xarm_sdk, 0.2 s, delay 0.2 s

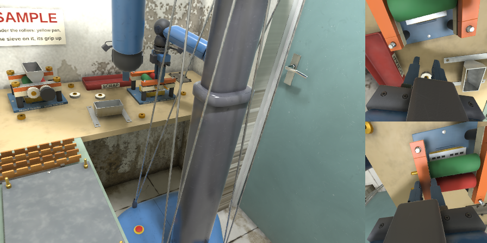R 352 -44 111, -1 -1 -100, 100 0 -1, 21. L 431 84 102, 0 0 -100, -92 38 0, 29. Base. Camera -634 500 572, 70 -50 -51, -52 -85 12
right.set_servo_cartesian([352.2, -44.4, 111.4, -179.7, 0.5, 89.9])
right.set_gripper_position(191)
left.set_servo_cartesian([430.8, 84.1, 102.3, 179.9, -0.2, -112.6])
left.set_gripper_position(264)
base.move(0.0, 0.0, 0.0)

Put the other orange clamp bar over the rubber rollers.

right.set_servo_cartesian([351.5, -43.8, 105.2, -179.8, 0.5, 89.9])
right.set_gripper_position(282)
left.set_servo_cartesian([430.8, 84.0, 102.4, 179.9, -0.2, -112.6])
base.move(-0.1, 0.0, 0.0)
